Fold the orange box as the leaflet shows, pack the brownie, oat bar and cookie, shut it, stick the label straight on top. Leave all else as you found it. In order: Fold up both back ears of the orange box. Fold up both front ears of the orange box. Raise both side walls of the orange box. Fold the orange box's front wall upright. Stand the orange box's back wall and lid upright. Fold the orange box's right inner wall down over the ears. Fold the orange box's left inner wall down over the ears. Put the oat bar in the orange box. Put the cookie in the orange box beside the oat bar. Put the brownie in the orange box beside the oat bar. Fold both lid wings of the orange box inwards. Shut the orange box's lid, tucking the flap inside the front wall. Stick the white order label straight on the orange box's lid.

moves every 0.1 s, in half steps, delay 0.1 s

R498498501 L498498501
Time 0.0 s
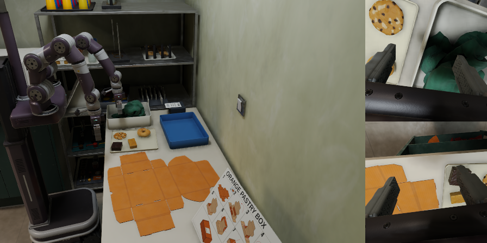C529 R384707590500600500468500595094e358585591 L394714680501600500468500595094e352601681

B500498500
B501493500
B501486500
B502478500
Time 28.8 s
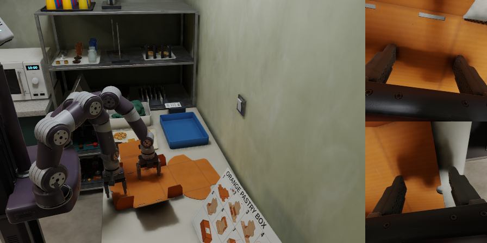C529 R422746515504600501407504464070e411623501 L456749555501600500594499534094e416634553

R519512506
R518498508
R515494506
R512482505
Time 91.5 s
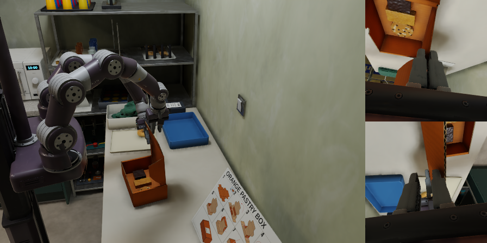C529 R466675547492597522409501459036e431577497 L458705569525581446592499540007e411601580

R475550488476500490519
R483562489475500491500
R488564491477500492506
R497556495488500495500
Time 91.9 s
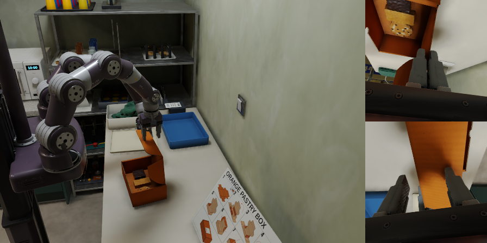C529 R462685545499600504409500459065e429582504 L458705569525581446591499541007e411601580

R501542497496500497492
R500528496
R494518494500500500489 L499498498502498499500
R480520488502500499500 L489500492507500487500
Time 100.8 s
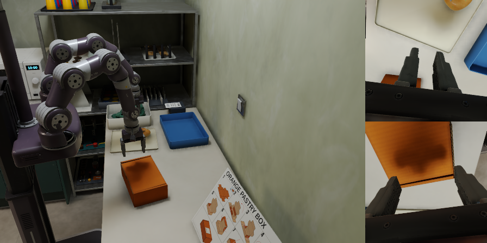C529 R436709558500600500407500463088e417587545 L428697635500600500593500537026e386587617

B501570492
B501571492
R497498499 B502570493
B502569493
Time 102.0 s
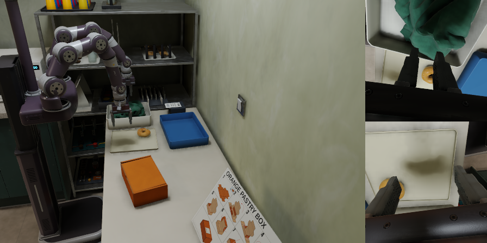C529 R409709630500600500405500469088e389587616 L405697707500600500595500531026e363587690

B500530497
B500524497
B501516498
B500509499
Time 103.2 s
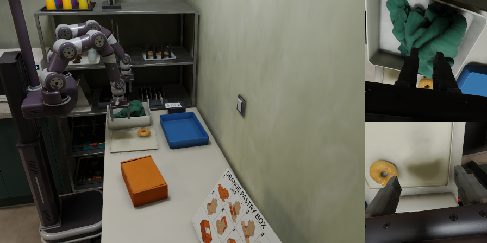C529 R405709641500600500405500470088e385587626 L406697720504600502593495535026e361588700

L568518515513496466500
L570522516515502465500
L571522518517502464500
L571524518516502462500
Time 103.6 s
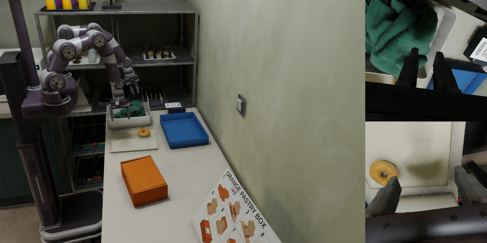C529 R405709641500600500405500470088e385587626 L420702724527596511588470537026e364594700

L570526516516504462500
L569528517516502462500
L570532516516502462500
L574536519516502462500
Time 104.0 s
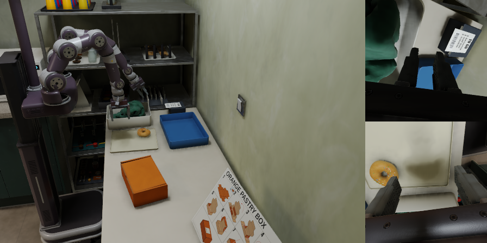C529 R405709641500600500405500470088e385587626 L436708728552583521577444531026e368606701

L577538520515504465500
L569534517510508469500
L555530513507512476500
L542524511506516481500
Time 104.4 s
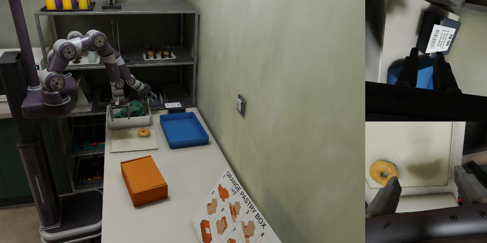C529 R405709641500600500405500470088e385587626 L451717732570567524563426522026e373624703

L534520509505518484500
L523514505503514489500
L513506502503506494500
hold
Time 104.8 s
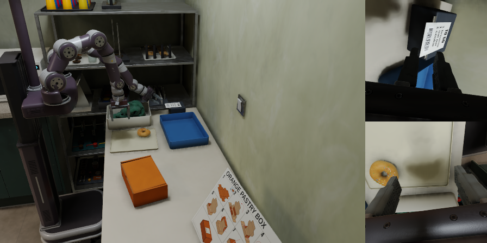C529 R405709641500600500405500470088e385587626 L458721734578560518558420514026e373632706

hold
L498498496500502500500
hold
hold
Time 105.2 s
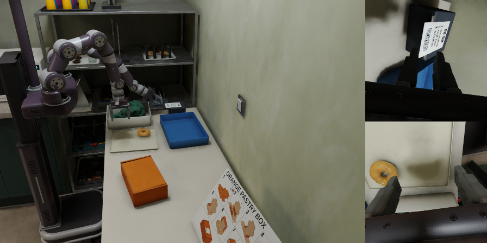C529 R405709641500600500405500470088e385587626 L459721734579559518558419513026e373633706

L512514505499500498500
L524530510501502497504
L529536511501502497500
L530532513500502496503
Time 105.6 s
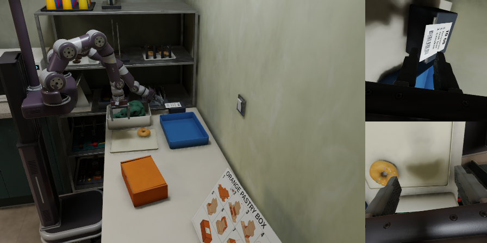C529 R405709641500600500405500470088e385587626 L462726736579558517557419512030e375641707

L528520510502500492500
L523508505503500489500
L522498502502500487500
L519494501503500489500
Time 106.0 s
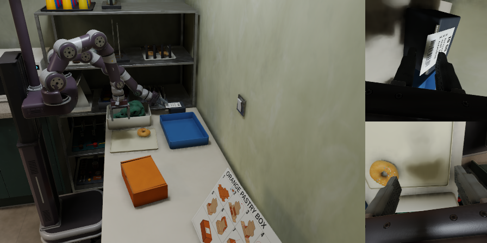C529 R405709641500600500405500470088e385587626 L469730738583553517552415511033e374652707

hold
L502496499501500497467
L500490500501500497500
L499486498500500496500
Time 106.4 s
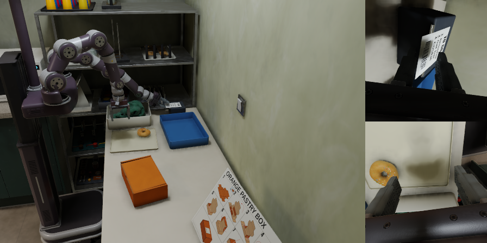C529 R405709641500600500405500470088e385587626 L470730738585550518549414511014e374654707

L505480502502498495500
L502496499501500497500
L502476499502500495500
L496456497501500490500
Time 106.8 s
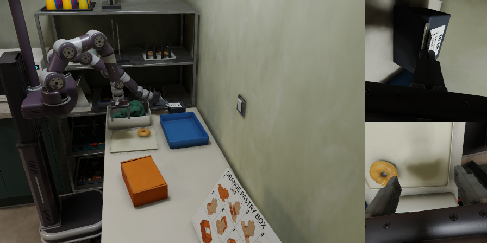C529 R405709641500600500405500470088e385587626 L471727738586547518546412510000e374652707

L494432497503500485500
L488426495503500485500
L494446497
L497480499501500497500
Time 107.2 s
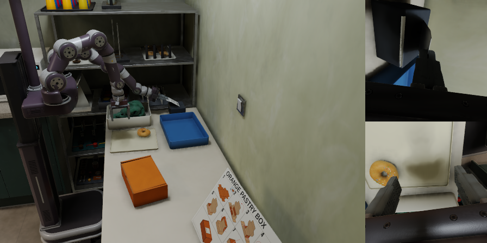C529 R404709641500600500405500470088e385587626 L470713738591538519537407508000e373642707

hold
hold
R512496498500516500488 L491470466
R527492499500532500460 L480442434
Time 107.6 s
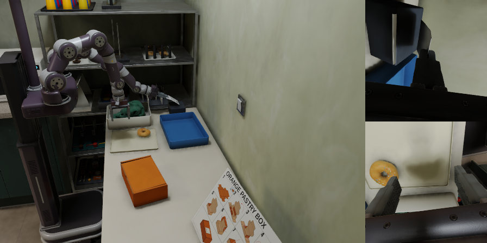C529 R405709641500600500404500471087e386587626 L470713738591538519537407509000e373638705

R531492499500538500460 L476432419
R531492499500540500487 L471438418
R533492498500540500500 L464448417501500497500
R532492501500538500500 L457456417502500495500
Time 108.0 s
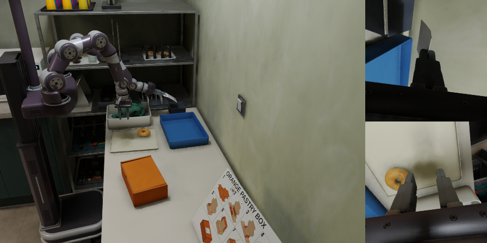C529 R412708641500600500400500500034e389587624 L464699721591537520536407508000e371621696

R532492501499538498500 L450468418502498495500
R532492501501538497500 L444476419502496492500
R532492501502538499500 L439486422504496491500
R532492501500538500500 L433494423504496491500
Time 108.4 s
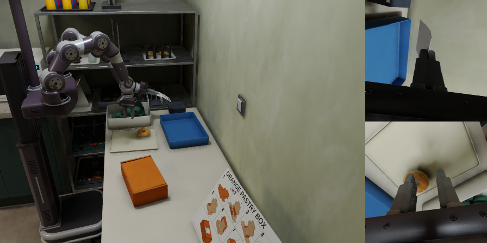C529 R420706642500600500404500529034e391588623 L453693703592533522532405508000e367613684

R532492501500538500500 L429500425501496490500
R532492501500538500500 L431504428501496490500
R532492501500538500500 L429506429503496489500
R532492501499538498500 L428506427504494491500
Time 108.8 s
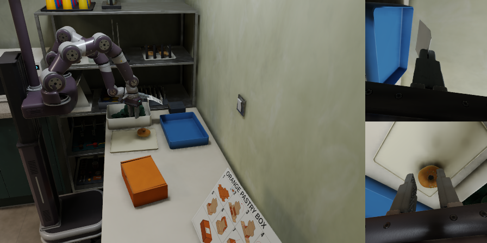C529 R427705642500600500417499555034e394590622 L438694688593526526525404507000e362614672

R532492501499538498500 L428504427504494491500
R532492501500538500500 L429504429503496489500
R533492502500538500500 L438504441501496490500
R533492502502538499500 L452504453503498494500
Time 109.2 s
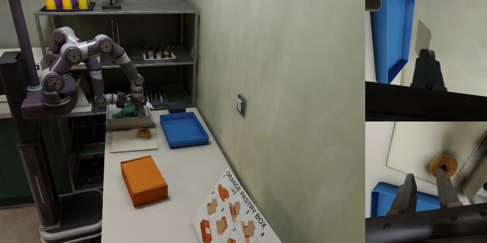C529 R435704642499600500436500577034e397592621 L424695673593519530518402506000e357617657

R530494502500538500500 L471502472503498496500
R530492502499538498500
R526494502499532498500
R522494502500524500500
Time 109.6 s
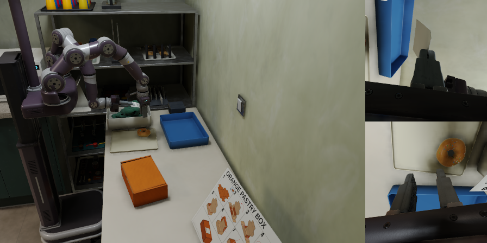C529 R442702642500600500461500592034e400595620 L419696668593517531516401505000e355618653

R510496501500514500500
hold
hold
hold
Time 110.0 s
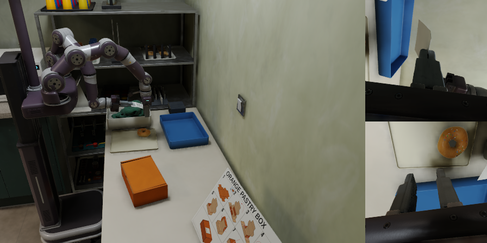C529 R444702642500600500469500595034e400595620 L419696668593517531516401505000e355618653

R498498501
hold
R499498503
hold
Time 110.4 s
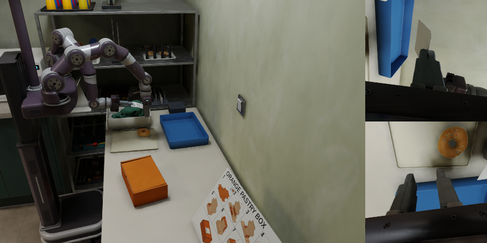C529 R444702642500600500469500595034e400596620 L419696668593517531516401505000e355618653

hold
hold
B500498500
B499494501
L497498499 B497487501
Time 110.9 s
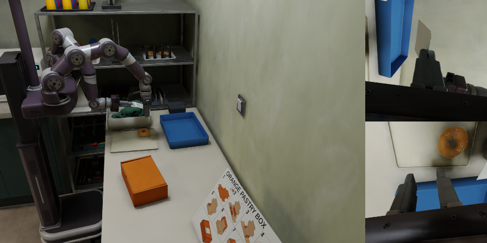C529 R444702642500600500468500595034e400596619 L419696667593517531516401505000e355618652

B496479502
R498498492502500499500 B495472503
B494465503
B492459504
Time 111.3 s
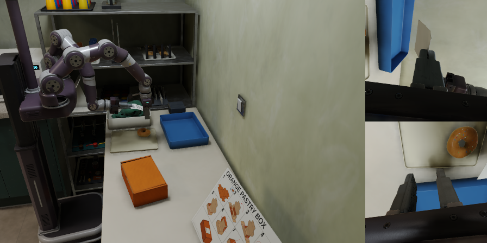C529 R446702631500600500468500595034e402595608 L420696656593517532516401505000e357618641

B492454504
R497498499 B491449505
B490445505
B489439506
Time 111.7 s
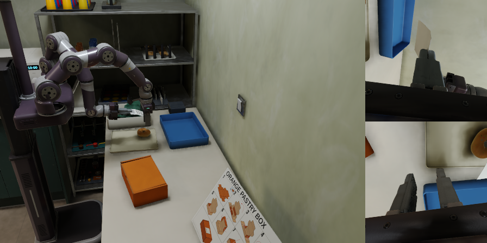C529 R449702611500600500466500594034e405595588 L423696636593517533516401506000e360618620

B488435506
B488433506
B488431507
B487429507
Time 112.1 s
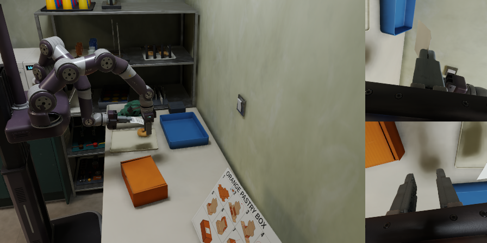C529 R453702585500600500465500593034e411595561 L427696609592517535516401506000e364618592

B487428507
B487429506
B487430506
B488432507
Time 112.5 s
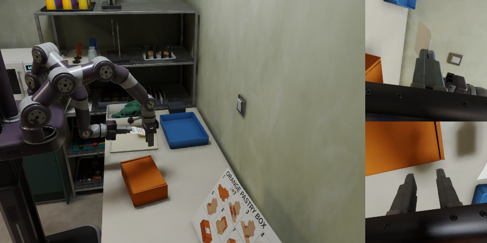C529 R459702556500600500463500593034e416595531 L432696580591517537516401506000e369618562

B488434507
B489437506
B489440505
B490444505
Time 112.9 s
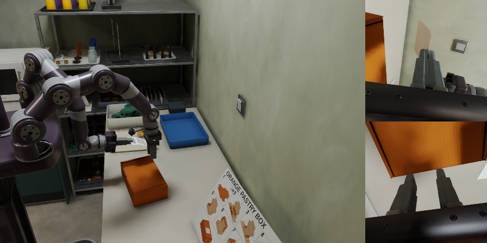C529 R464702531500600500461500592034e422596505 L437696554591517539516401506000e375618535

B491449505
B492454505
B493460504
B494466503
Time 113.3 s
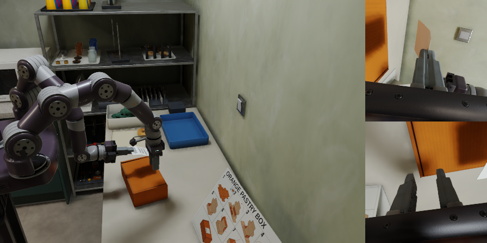C529 R469702513500600500460500591034e427596487 L441696536590517540516401507000e379618516

B495474502
B496480502
B497487501
B499494501
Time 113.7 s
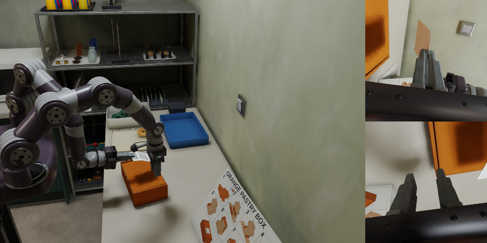C529 R471702504500600500459500591034e429596478 L443696527590517541516401507000e381618507

hold
hold
hold
hold
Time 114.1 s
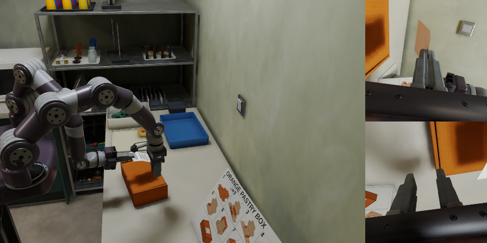C529 R471702505500600500459500591034e429596478 L443696527590517541516401507000e381618506

hold
R485512535 L498544505
R475526575 L500590512500502500500
R470534592 L499604514498504501500
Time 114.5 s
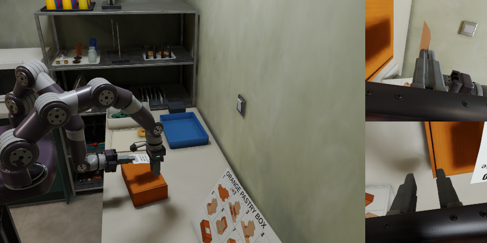C529 R468705512500600500459500591034e428599483 L443705528590517540515401506000e383628507

R470534592 L495596512
R471542584 L489572506
R472552574 L486550496
R475566559 L489532492
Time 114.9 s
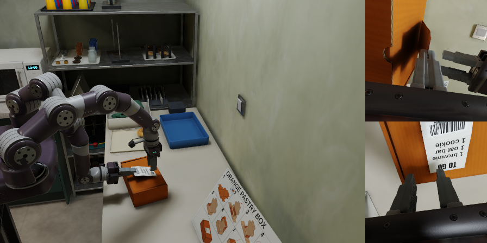C529 R463714530500600500459500591034e425612493 L442721530590517539515401507000e384643508

R480574543 L491520496
R488564525 L497508499
R496548509
R498524501 L497500499
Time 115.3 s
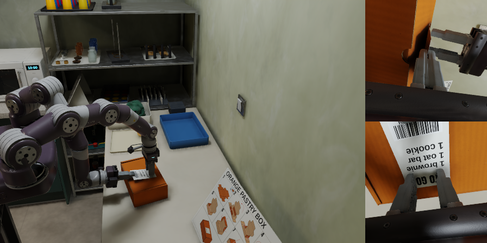C529 R460728537500600500459500591034e424627497 L442724529590517539516402507000e383646508

R499508498 L496498497
L496494497
L496488497
hold
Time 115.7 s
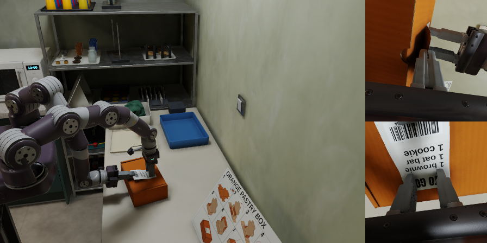C529 R460728537500600500459500591034e424627497 L442723529590518539516402507000e384645508

L495494498e513496495
L491496496502502499513e516498491
L470494487e502496478
R499504498e502512499 L445488482e489490467
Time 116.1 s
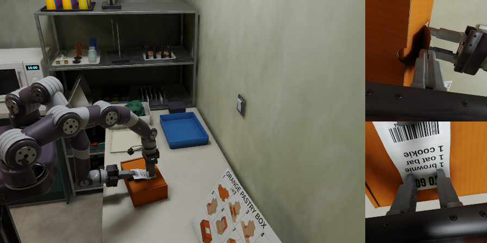C529 R461728537500600500459500591034e424627497 L439723528590518539516402507013e385644505

R493490495 L433474511497500504500
R485474493 L431464549496500509500
R466474487 L439462577493498515500
R449492478 L449466590488498525500
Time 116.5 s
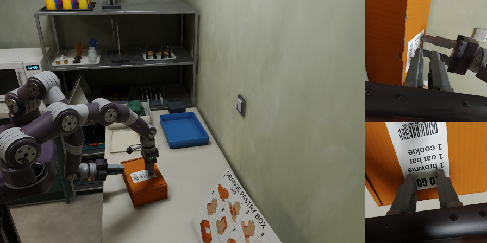C529 R457725535500600501459500591034e422620497 L426717536589526538524403510013e385634511

R461516483 L454468596487498530500
R485532493 L459470591487498530527
R497526499 L467476573489498522500
R499506498 L478482551494498515500
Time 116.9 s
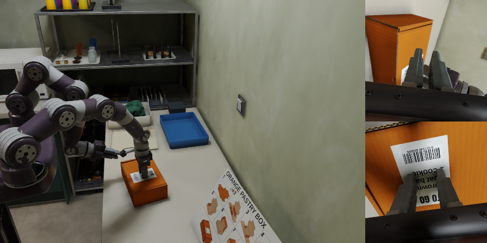C529 R452728533501600500459500591034e421620497 L417711555581547535542412519041e385617538

R494488494 L489490526498500508500
R486472492
R465472482
R444490473
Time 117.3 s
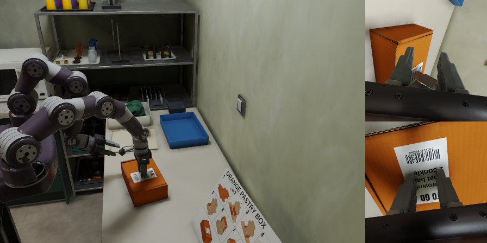C529 R449725532500600500459500591034e419614497 L416710559579550535546413520040e383614543

R457516480
R484534491
R499528498
R502502499500502500516
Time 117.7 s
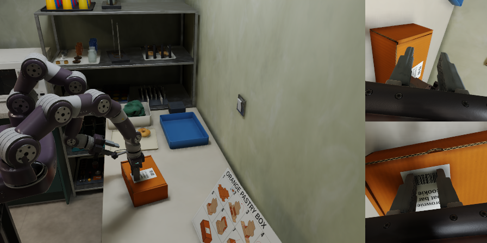C529 R443729529500600500459500591034e418615498 L416709559579550535546413520040e383614543

R502464492
R510422481500500500514
R524412457
R538428431
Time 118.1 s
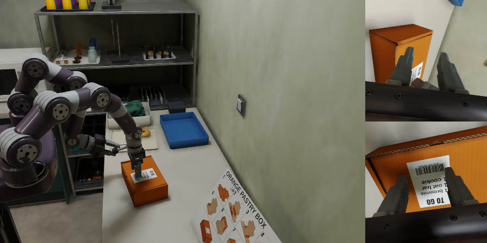C529 R446717525501600501459500591060e418604493 L416710559579550535546413520040e383614543

R551448418
R555464413
R546476422
R538480436
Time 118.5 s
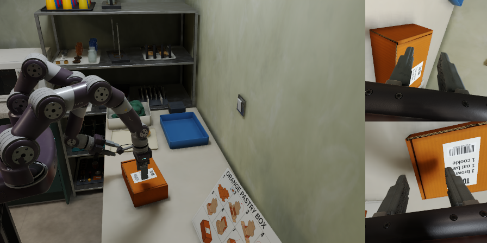C529 R457708508500600501459499591060e424595482 L416709559579550535546413520040e383614543

R521488463
hold
hold
hold
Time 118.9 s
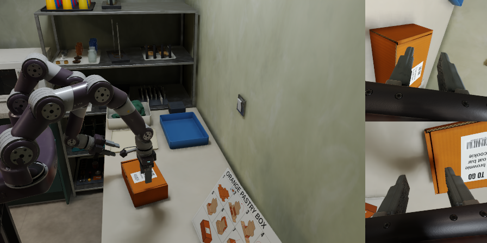C529 R460707504500600500459500591060e425594479 L416709559579550535546413520040e383614543

hold
hold
hold
hold
